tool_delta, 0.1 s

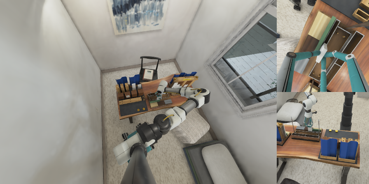R 265 1127 490, 3 100 -5, -18 6 98, 6, tips 0 -14 199, 4 6 197, -5 6 197. Base. Camera 2010, 0 89 45, 100 0 0

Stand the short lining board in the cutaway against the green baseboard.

R501500500498501497494t500516494i488488493m513490494 B500500500
